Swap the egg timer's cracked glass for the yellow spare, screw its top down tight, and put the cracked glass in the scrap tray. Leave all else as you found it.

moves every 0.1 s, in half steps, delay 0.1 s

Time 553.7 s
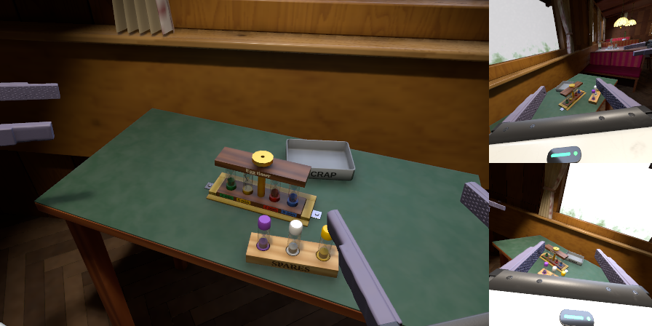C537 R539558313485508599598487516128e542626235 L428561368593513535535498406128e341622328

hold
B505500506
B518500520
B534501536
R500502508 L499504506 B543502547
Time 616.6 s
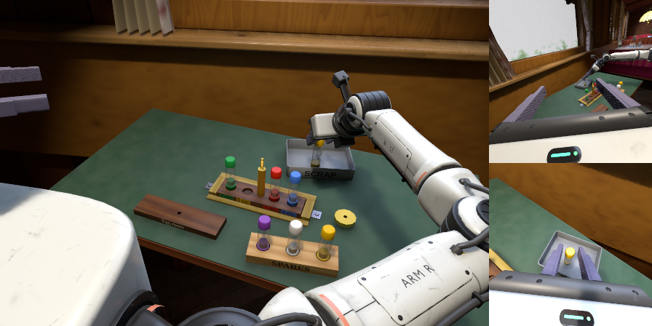C537 R547618434488570570599500517042e565571312 L414561388586513550551498414128e335622333

hold
hold
hold
R500482500
R500466498
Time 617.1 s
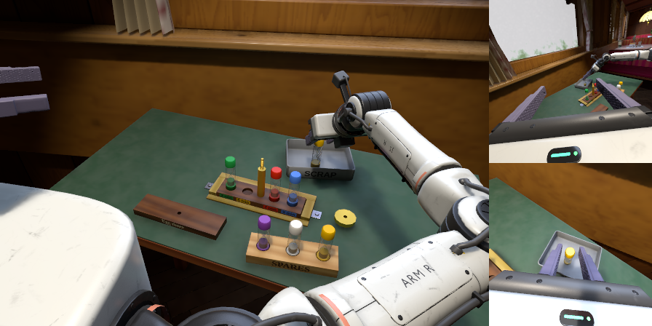C537 R547618434488570570599500517042e565571312 L414561388586513550551498414128e335622333

R499466485
R496476471
R494482443500498500500
R491486418498496502500e531490431
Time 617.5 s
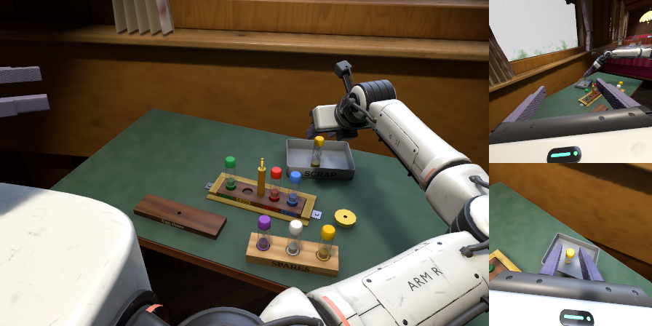C537 R546611429488570570598499517042e568569306 L414561388586513550551498414128e335622333

R490488404498494502500e528490418
R487492395496494499500e525494411
R488496391496494499500e520496408
R488494391496494501500
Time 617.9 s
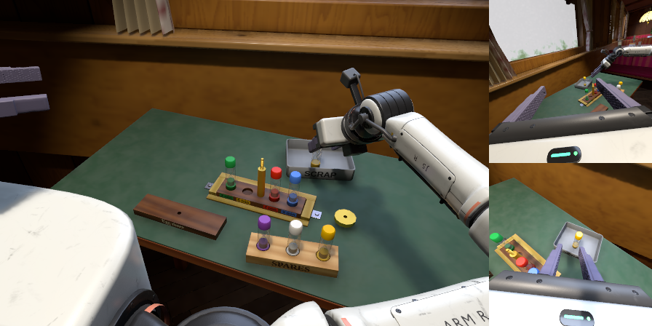C537 R544608407486571569598499521042e574567286 L414561388586512550551498414128e335622333

R486494393496494501500
R486496393496494499500
R488500391496494499500
R488500393496492501500
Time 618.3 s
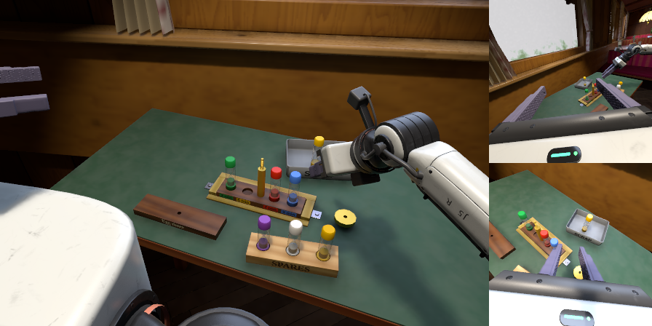C537 R540607380484573567597499525042e574567264 L414561388586512550551498414128e335622333

R487504397496494501500
R489506408496494501500e478506411
R492510431e477508434
R495512456498498500500e482506457
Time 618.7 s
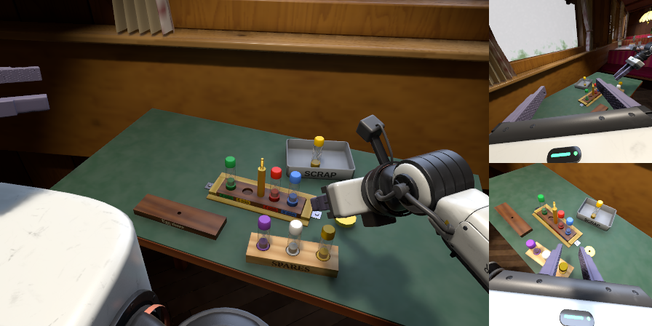C537 R538608362481574565596500528042e568568245 L414561388586512550551498414128e335622333

R496508479e492502480
Re498500498
hold
hold
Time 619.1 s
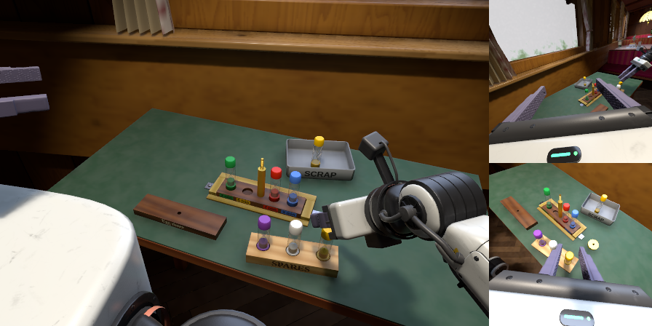C537 R537609358481574564596500529042e567568242 L414561388586513550551498414128e335622334

R500514502
R501528504
R502530502
R500526500
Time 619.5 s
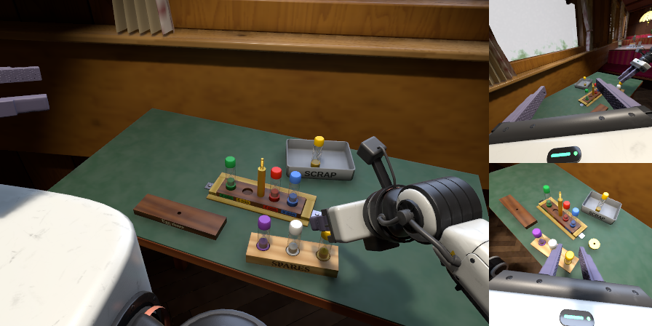C537 R538614359481574564596500529042e567568242 L414561388586513550551498414128e335622334

R500520500
R500514500
R500508500
hold
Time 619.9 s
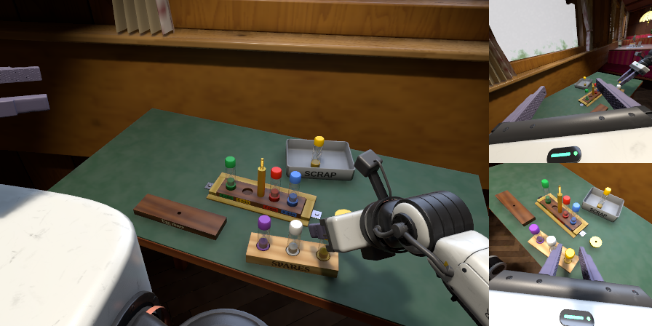C537 R537617359481574564596500529042e567568242 L414561388586513550551498414128e335622334

hold
R500500500500500500478
hold
hold
hold
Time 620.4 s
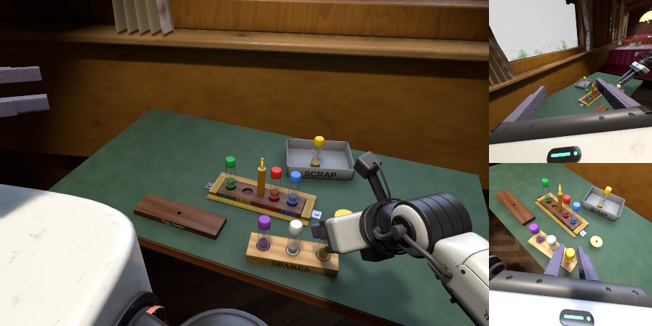C537 R537617359481574564596500529023e567568242 L414561388586513550551498414128e335622334

hold
hold
R500500500500500500496
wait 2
R500484500
R500470502
R494468507498498500500
